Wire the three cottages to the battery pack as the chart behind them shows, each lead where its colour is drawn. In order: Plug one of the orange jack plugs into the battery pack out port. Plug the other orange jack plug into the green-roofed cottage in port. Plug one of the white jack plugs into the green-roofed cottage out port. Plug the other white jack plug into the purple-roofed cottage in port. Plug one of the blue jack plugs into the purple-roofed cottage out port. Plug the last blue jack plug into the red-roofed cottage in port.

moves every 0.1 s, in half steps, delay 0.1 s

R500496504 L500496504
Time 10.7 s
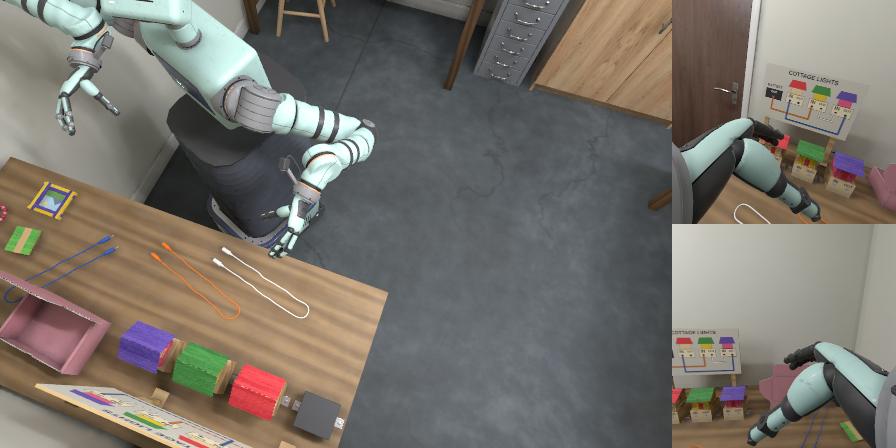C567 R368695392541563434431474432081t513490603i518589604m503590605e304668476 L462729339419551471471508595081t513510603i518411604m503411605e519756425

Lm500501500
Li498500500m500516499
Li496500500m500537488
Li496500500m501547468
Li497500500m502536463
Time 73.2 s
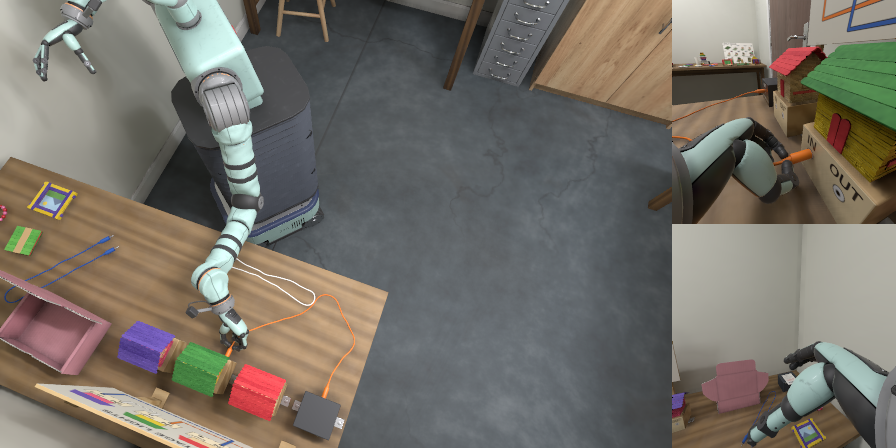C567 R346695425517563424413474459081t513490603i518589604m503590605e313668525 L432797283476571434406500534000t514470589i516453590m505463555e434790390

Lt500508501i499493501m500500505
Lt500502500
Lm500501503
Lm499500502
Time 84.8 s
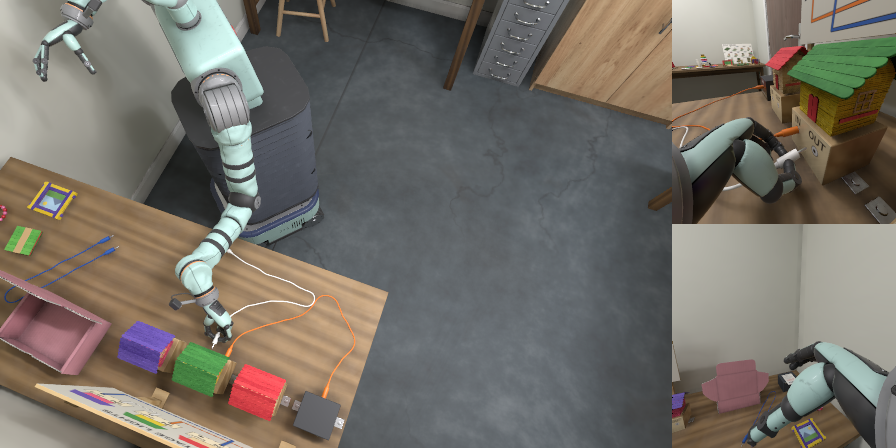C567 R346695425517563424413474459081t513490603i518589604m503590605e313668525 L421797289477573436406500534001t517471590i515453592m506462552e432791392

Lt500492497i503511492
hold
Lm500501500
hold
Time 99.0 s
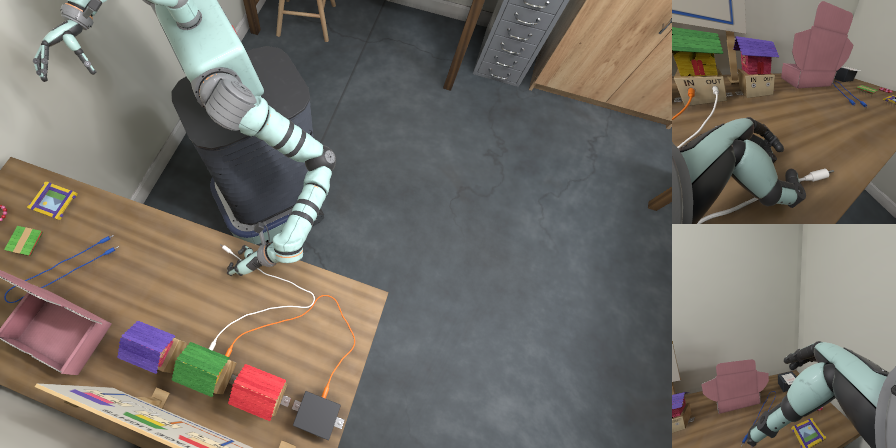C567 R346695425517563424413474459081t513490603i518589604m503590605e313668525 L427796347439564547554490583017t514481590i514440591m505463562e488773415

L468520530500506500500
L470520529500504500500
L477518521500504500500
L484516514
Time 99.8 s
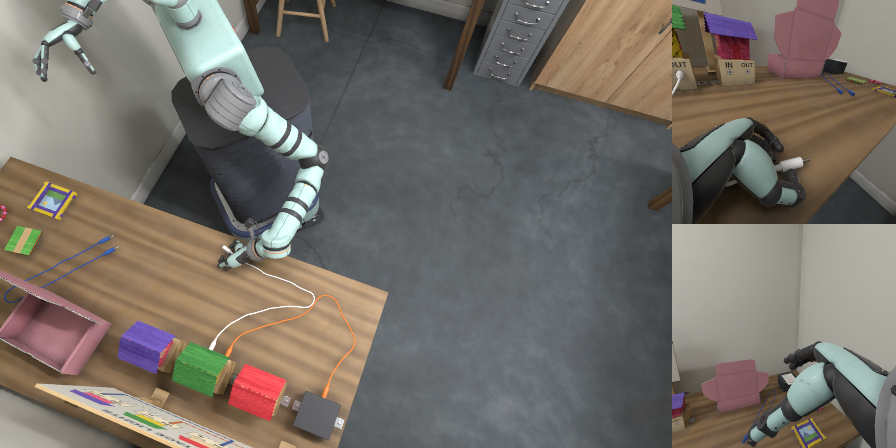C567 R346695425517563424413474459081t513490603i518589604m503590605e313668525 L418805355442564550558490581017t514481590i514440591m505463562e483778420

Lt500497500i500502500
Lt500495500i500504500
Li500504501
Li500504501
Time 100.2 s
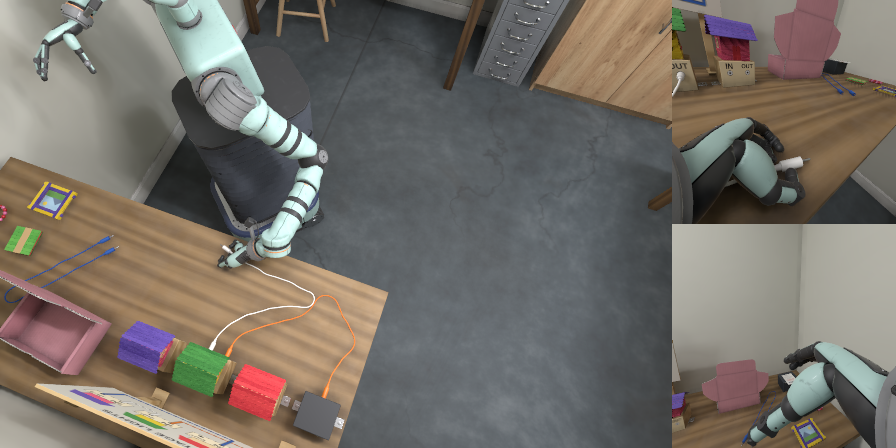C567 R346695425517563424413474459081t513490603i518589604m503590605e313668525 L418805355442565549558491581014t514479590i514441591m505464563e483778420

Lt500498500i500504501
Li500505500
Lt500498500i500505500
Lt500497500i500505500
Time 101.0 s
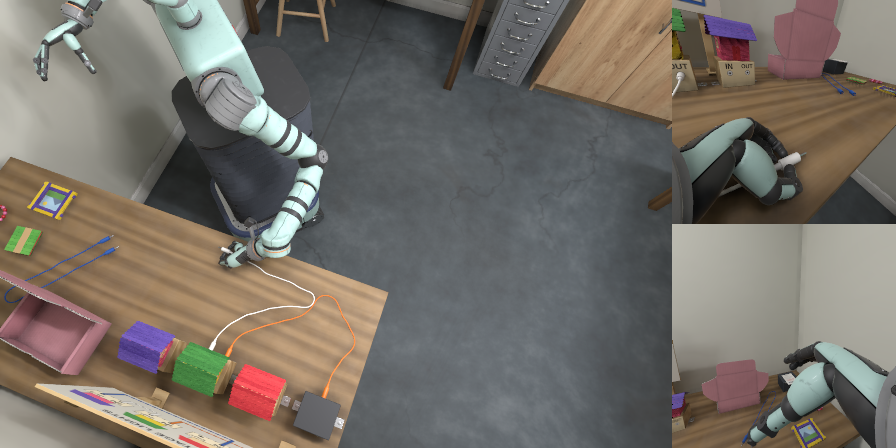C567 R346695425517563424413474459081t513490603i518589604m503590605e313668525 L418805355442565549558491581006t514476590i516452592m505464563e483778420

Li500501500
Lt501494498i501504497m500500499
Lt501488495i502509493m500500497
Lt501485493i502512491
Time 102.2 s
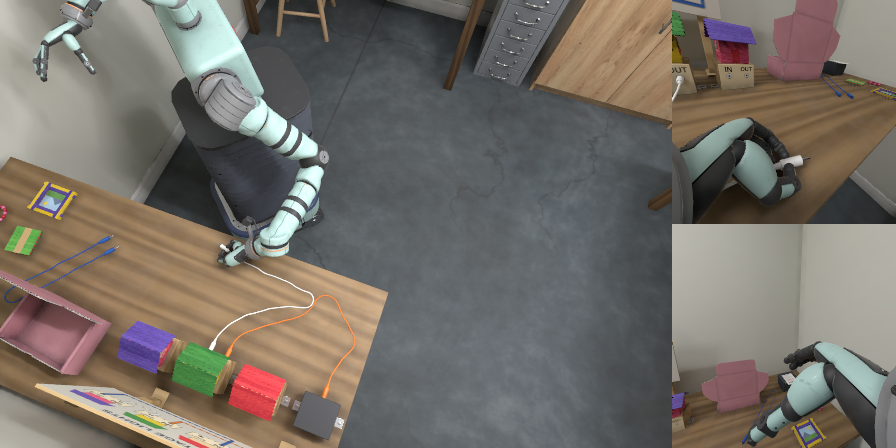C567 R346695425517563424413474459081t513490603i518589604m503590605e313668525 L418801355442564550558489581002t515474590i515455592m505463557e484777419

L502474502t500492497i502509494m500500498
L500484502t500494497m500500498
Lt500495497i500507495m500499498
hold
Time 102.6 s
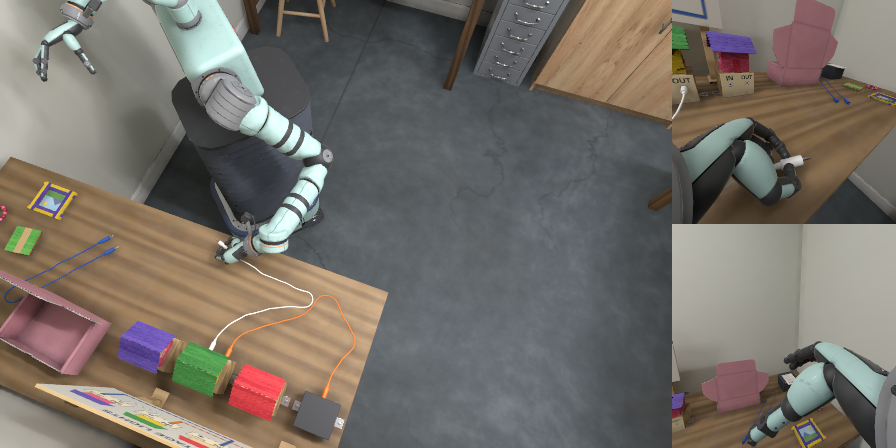C567 R346695425517563424413474459081t513490603i518589604m503590605e313668525 L418796355442564550558489581002t514474590i517455592m505463554e487775418

L502496502
Lt501495498
hold
L500498502t501494497i502509495
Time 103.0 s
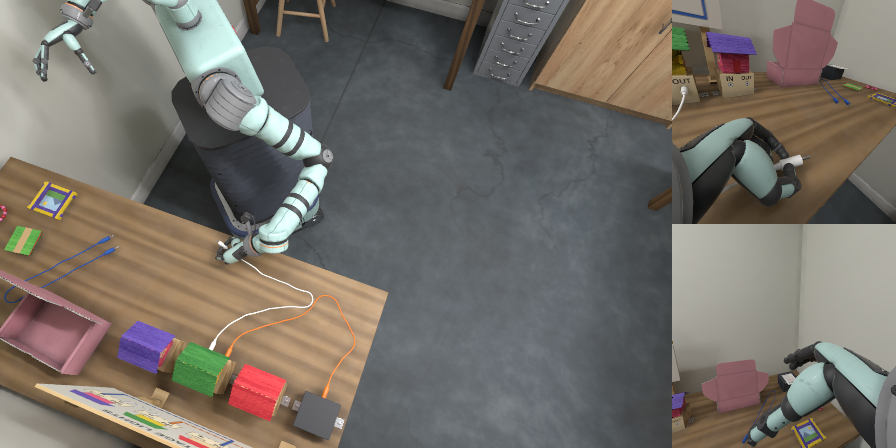C567 R346695425517563424413474459081t513490603i518589604m503590605e313668525 L418796355442564550558489581003t514474590i515455592m505462553e487775418

L500506502t501491496i503511493
L502516502
L502528502t501489495i503513492
L502536502e479520508
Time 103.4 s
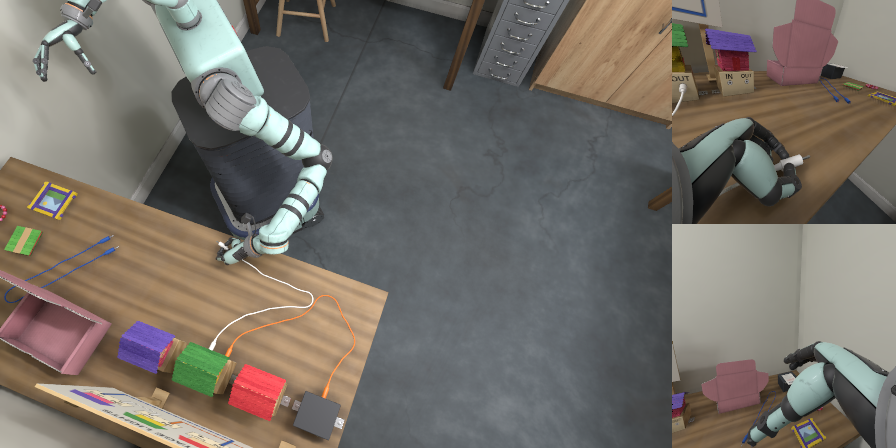C567 R346695425517563424413474459081t513490603i518589604m503590605e313668525 L418798355442564550558489581003t515474590i516455592m505462553e486775418

L502530502t501488494i503514491e479518508
L500520502500502500500t501489495i503511492
L500510504t500496499i501504498
Lt500501500i500499500
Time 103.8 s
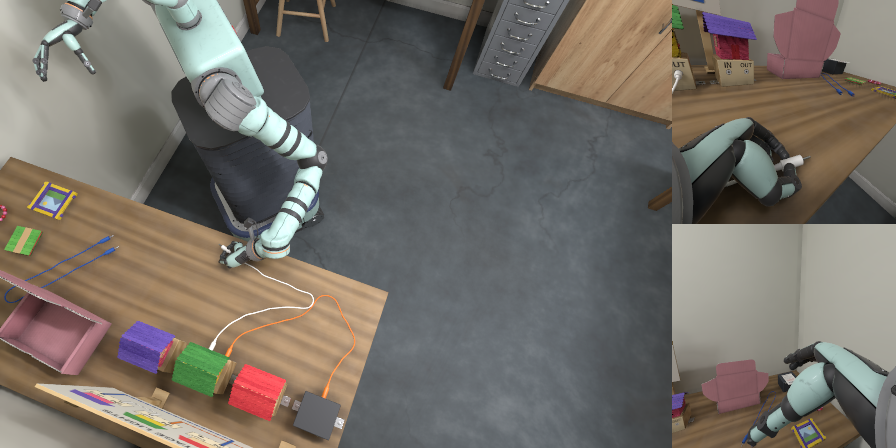C567 R346695425517563424413474459081t513490603i518589604m503590605e313668525 L418805355442564551559490580003t515474591i516455593m505462553e482779420

Li500498500
Lt499502500i499498500
Lt499503500i499497500
Lt499506500i499492500m500500502
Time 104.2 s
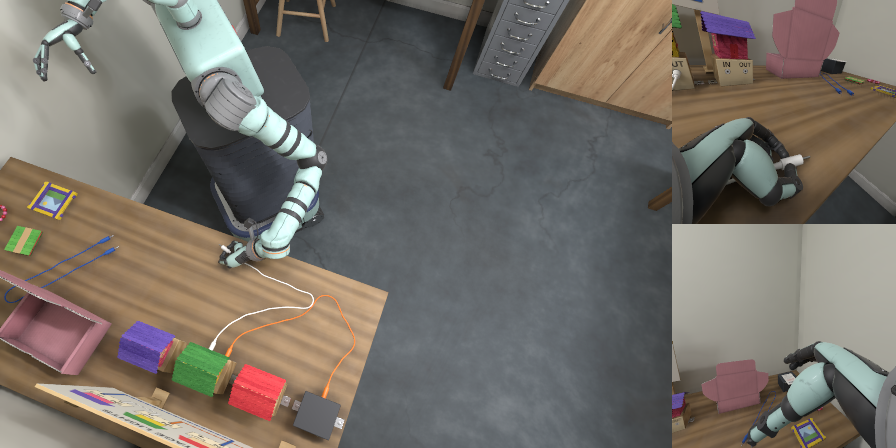C567 R346695425517563424413474459081t513490603i518589604m503590605e313668525 L418805355442564551559490580005t515475591i515453592m505462553e482779420

Lt498510500i498484499
Lt499506500i498483499m500501507
Lt499501500i498485499
L500500500t500497500i498489500m500500510
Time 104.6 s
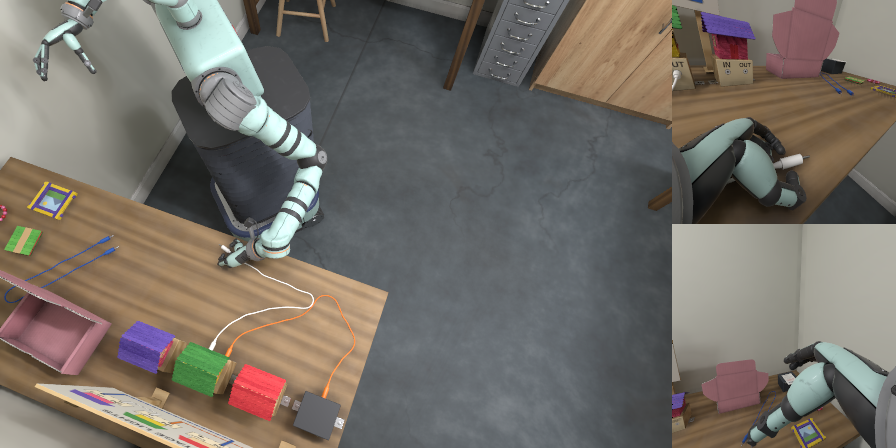C567 R346695425517563424413474459081t513490603i518589604m503590605e313668525 L418805355442564550559490580019t514484591i515443590m505463555e482779420

L500490498m500499509
L502480496i499496501
L515472490i500503501
L528468483i501507501m500500498
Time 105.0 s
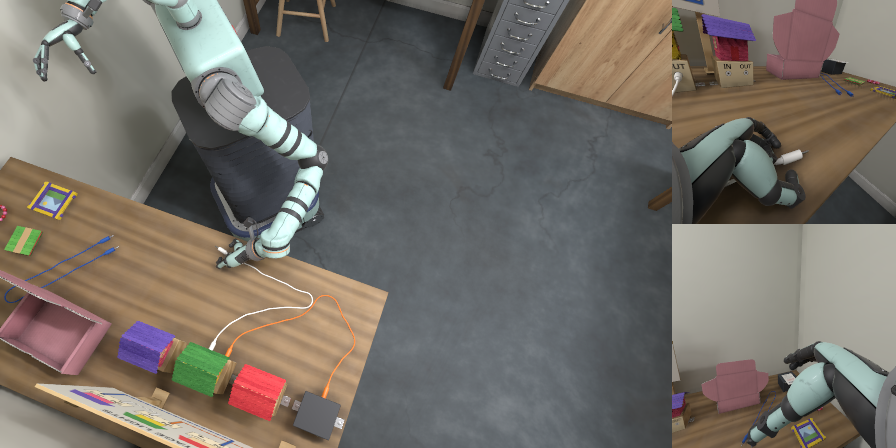C567 R346695425517563424413474459081t513490603i518589604m503590605e313668525 L418803355442564551559489580021t514481591i513432590m505463566e483778419

L537468478i501507501m500500496
L541472475
L533478480
L520486486
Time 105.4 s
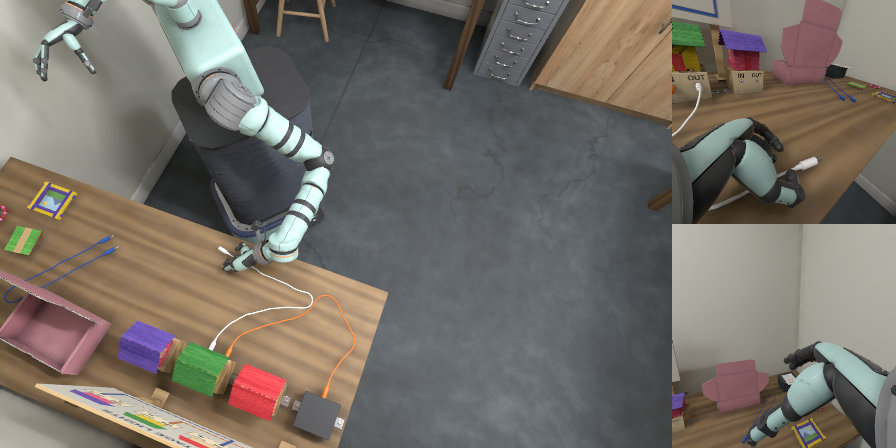C567 R346695425517563424413474459081t513490603i518589604m503590605e313668525 L425797350442564551559489580017t514481591i514439592m505463563e488773414

L511490493
hold
hold
hold
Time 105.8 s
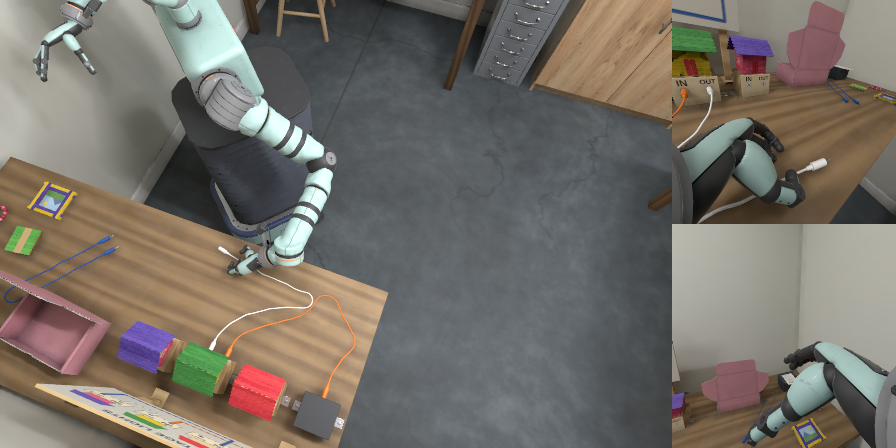C567 R346695425517563424413474459081t513490603i518589604m503590605e313668525 L428795347442564551559489580017t514481591i514440592m505463562e490771413

hold
L491502507500498500500
L480506514500496500500e486518516
L469512520498492500500
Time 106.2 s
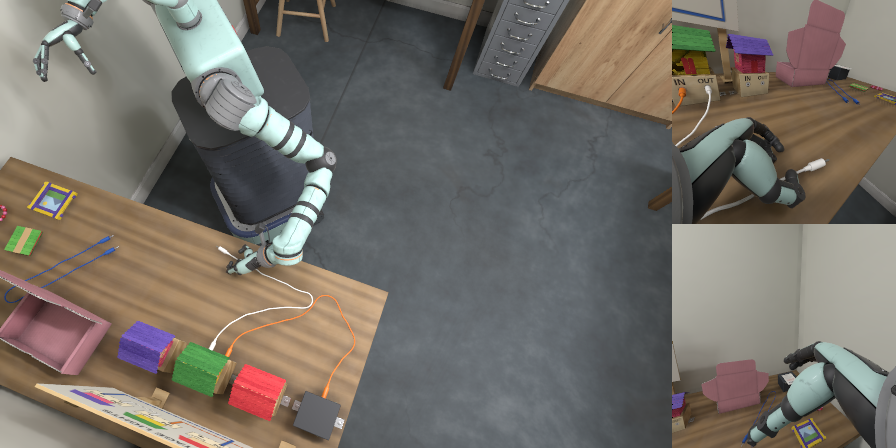C567 R346695425517563424413474459081t513490603i518589604m503590605e313668525 L427796348442564551558489581017t514481591i514440592m505463562e489771413

L459518525498490500500
L459520523500492500500
L467520520
L478518515500498502500
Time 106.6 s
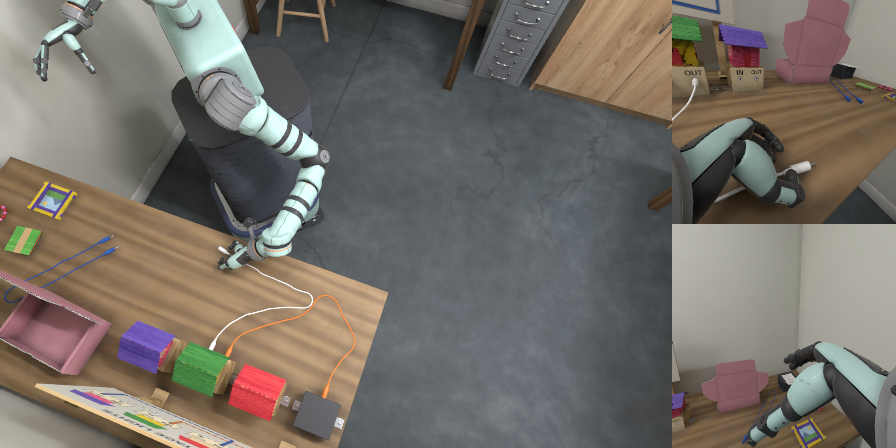C567 R346695425517563424413474459081t513490603i518589604m503590605e313668525 L418801353439564547553489584017t514481591i514440592m505463562e484777419

L487516510
L491516507500498500500
L493514505
L497510506
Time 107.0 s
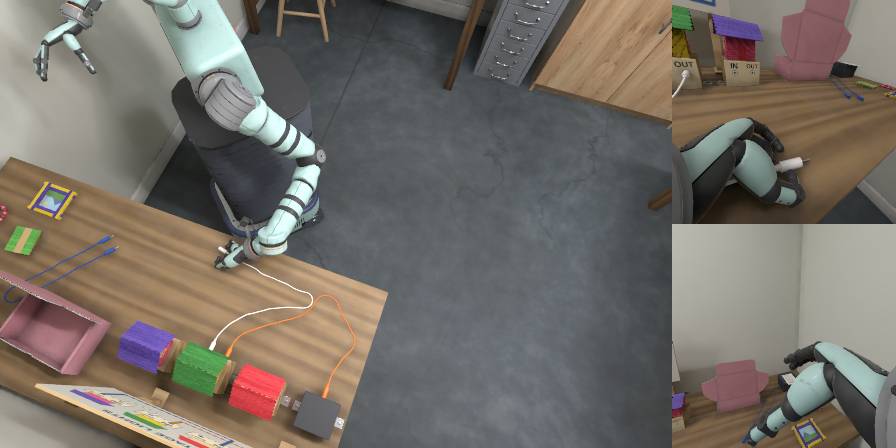C567 R346695425517563424413474459081t513490603i518589604m503590605e313668525 L415805354438564545552490585017t514481591i514441591m505463562e481780422

hold
hold
Li499500501
hold
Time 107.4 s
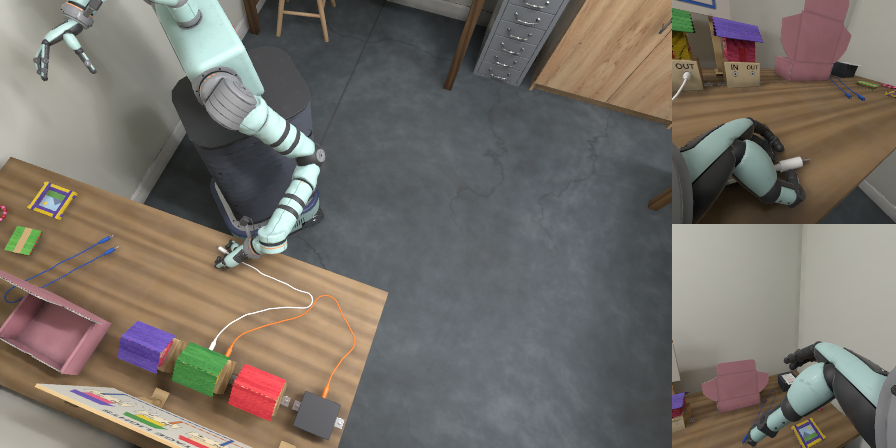C567 R346695425517563424413474459081t513490603i518589604m503590605e313668525 L415805354438564544551491585017t514481591i515440591m505463562e481780422

Li499502501
Lt501496500i500504501
Lt501495500
Li500505501
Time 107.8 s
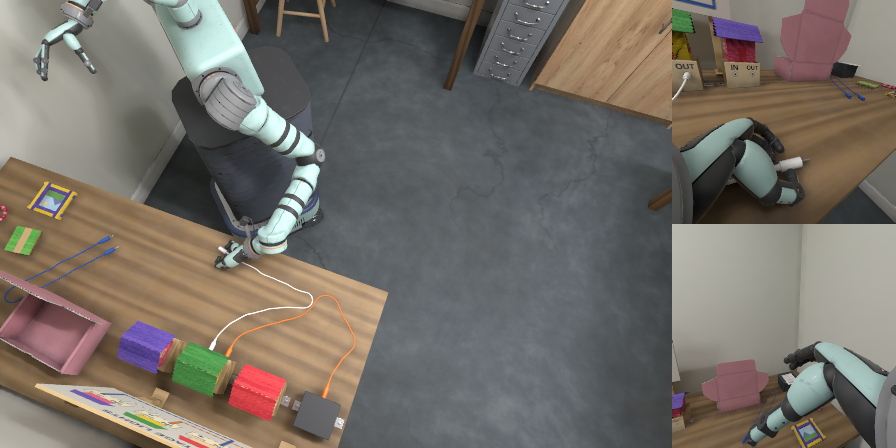C567 R346695425517563424413474459081t513490603i518589604m503590605e313668525 L415805354437564544551492585014t514479591i515442591m505463562e481780422

Li500505500
Lt500498500i500505500
Lt500498500i500505500
Lt500498500i500505500
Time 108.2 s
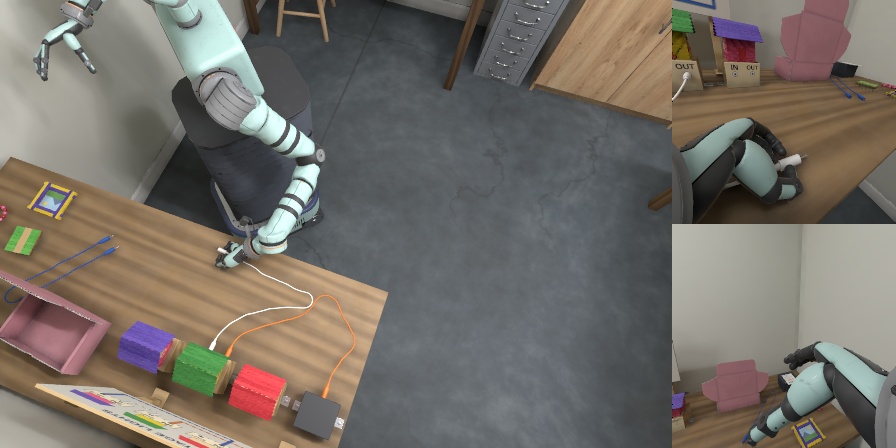C567 R346695425517563424413474459081t513490603i518589604m503590605e313668525 L415805354438565544551491585008t515476591i515447592m505463562e481780422

Lt500503500i501505500
Li501505500
Li501505500
Li501505500
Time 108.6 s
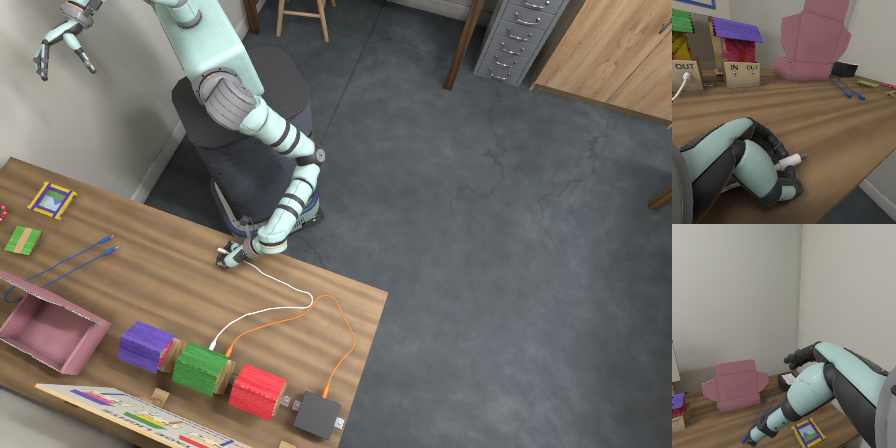C567 R346695425517563424413474459081t513490603i518589604m503590605e313668525 L415805354438565544552492585007t514477591i516453592m505463562e481780422

Lt500496499i500503498
Lt501490496i501507495m500500498
Lt501485494i502511492m500500497
Lt502486493i503512491
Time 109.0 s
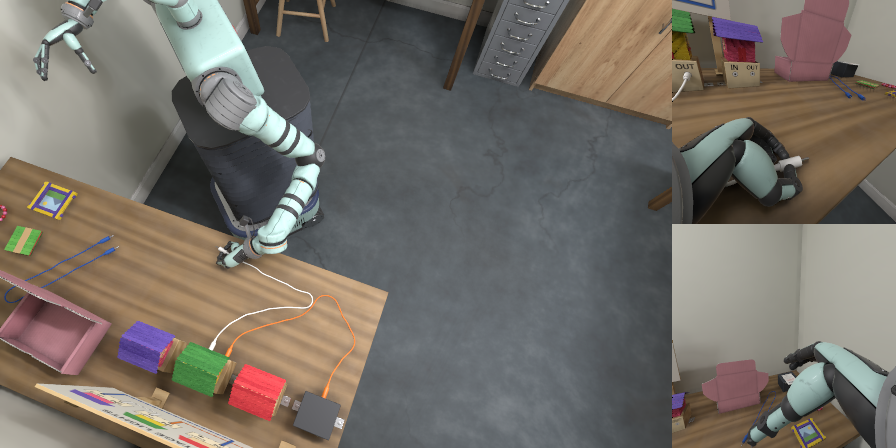C567 R346695425517563424413474459081t513490603i518589604m503590605e313668525 L415805354438565544551491585003t515475590i516455592m505463562e481780422

L497506506t501485493i503514490m501500497
L498500504
L498496504m501500497
L500488504
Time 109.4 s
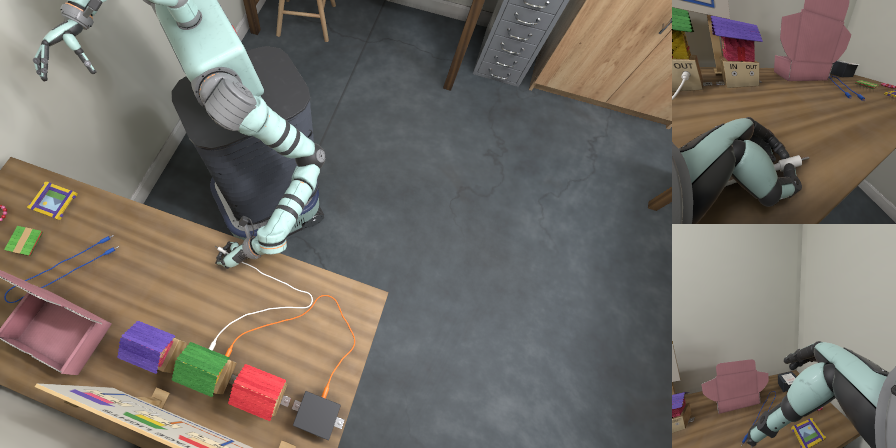C567 R346695425517563424413474459081t513490603i518589604m503590605e313668525 L415805354438564545552491585003t514474591i516455592m505462559e481780422

L502480504e504496497
L502468502t501490495i502511492m500500498e507494495
L502460502t501494497i501508495m500500498
L502466502m500500498
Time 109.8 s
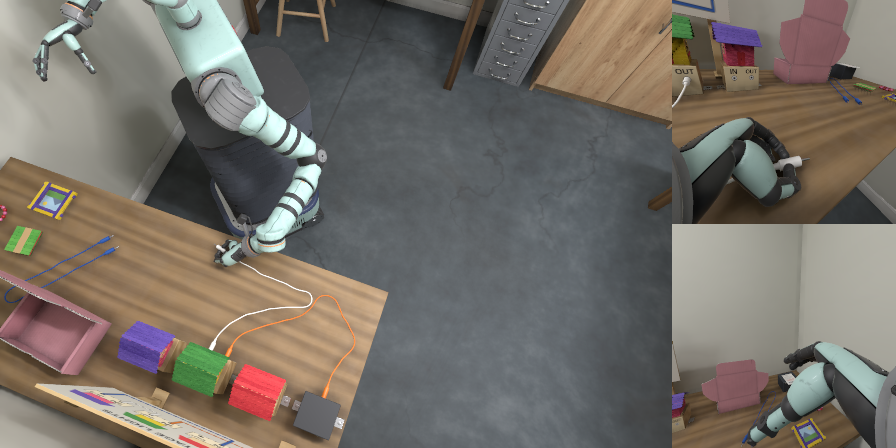C567 R346695425517563424413474459081t513490603i518589604m503590605e313668525 L415800354438564546552490585003t514474591i516455592m506462556e482779421

L500474502t501492496i502510494m500500498
Lt501493497i502509494m500500498
L502492502t501494497i502508495m500500498
hold
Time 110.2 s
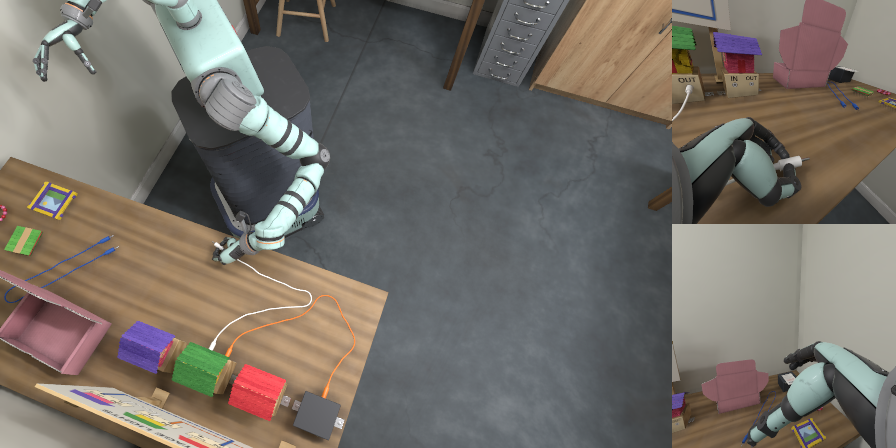C567 R346695425517563424413474459081t513490603i518589604m503590605e313668525 L415796355438564546552489585003t514474591i516455592m506462554e485777420

hold
hold
hold
L500506502t501491496i498510493
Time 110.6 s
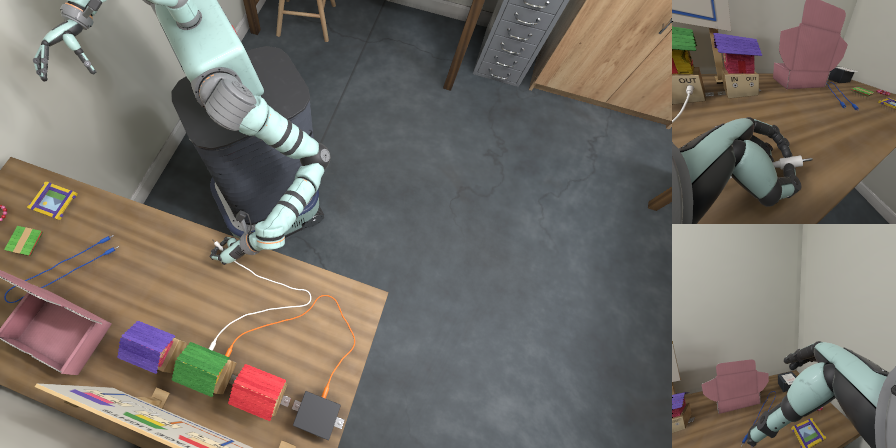C567 R346695425517563424413474459081t513490603i518589604m503590605e313668525 L415796355438564546552490585003t514474591i520455592m506462553e485777420

L500518502t502490495i499511492
L502528502t502488495i499513492
L502536502498502500500
L500530502t502487494i503514490
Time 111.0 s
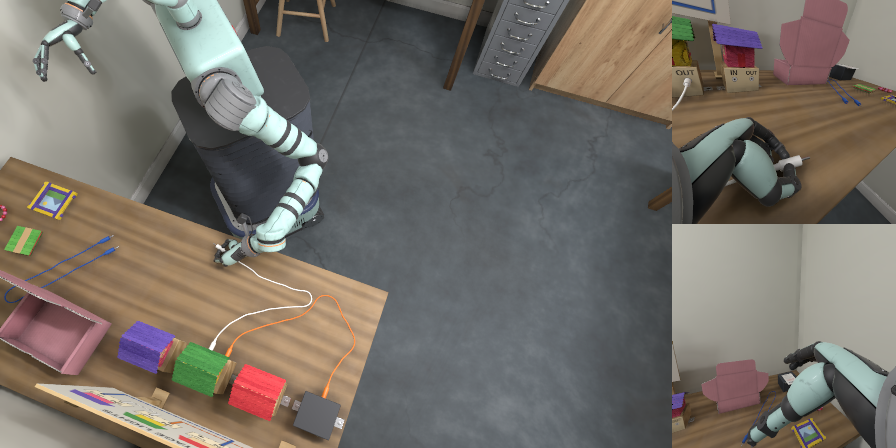C567 R346695425517563424413474459081t513490603i518589604m503590605e313668525 L415801354438564546552490585003t514474591i516455593m506462553e483778421

L500520502t502489495i502511492e485512504
L502510502500500498500t501496498i501504497e490508503
Lt500501500i500499500
Li500498500
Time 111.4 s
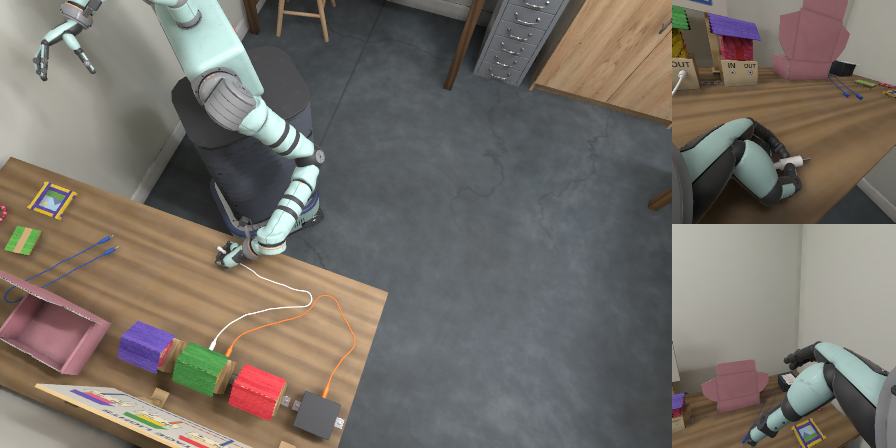C567 R346695425517563424413474459081t513490603i518589604m503590605e313668525 L415805354439564546553490584003t515474591i516455593m506462553e480780422

Lt499503500i499498500
Lt499503500i500497500
Lt499506501i499493500m500500502
Lt499509500i498484499m500501505
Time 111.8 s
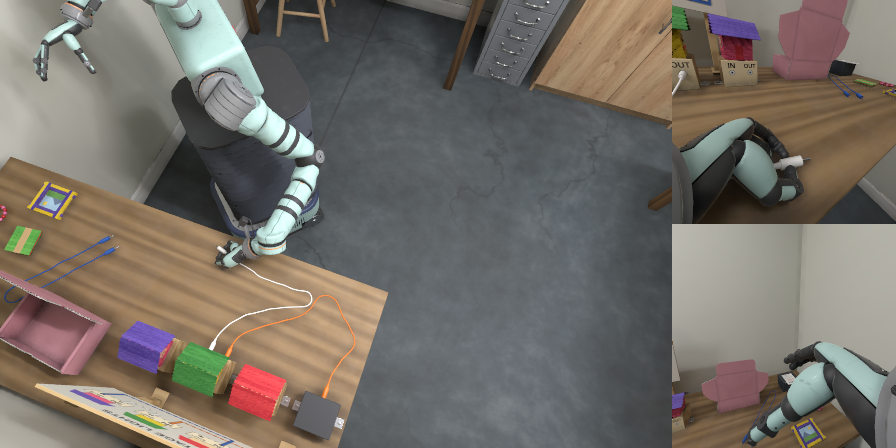C567 R346695425517563424413474459081t513490603i518589604m503590605e313668525 L415805354439565546553490584007t515478591i516453592m505462553e480780422

Lt499506500i497483498
Lt500501499i498485498m500500509
L500500500t500497499i498490499m500499508
L500492500m500499508
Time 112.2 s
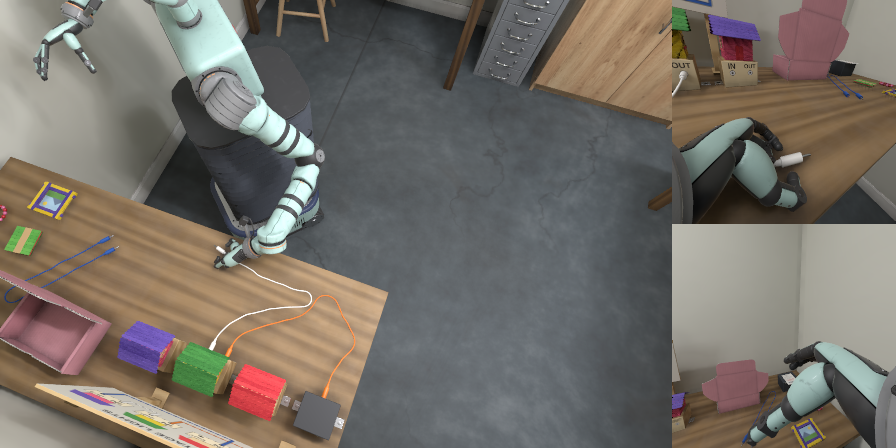C567 R346695425517563424413474459081t513490603i518589604m503590605e313668525 L415805355439565546553490584020t514484591i514437590m505464559e480780422

L502482498t500498500i499497501m500498506
L515472490i500503502
L530466484i501506501m500500499
L541468481i501507501m500501497
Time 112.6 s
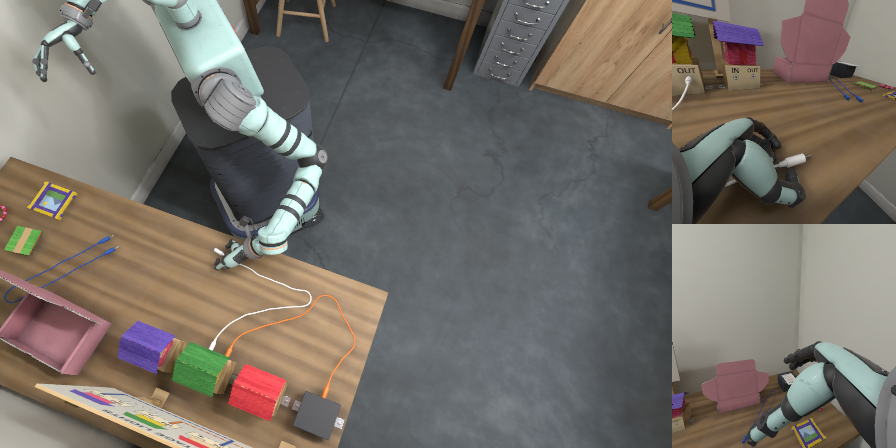C567 R346695425517563424413474459081t513490603i518589604m503590605e313668525 L417801353439564546553490584020t514481591i513434591m505463566e483779420

L543472479
L532478482m500500498
L522486489
L511490495
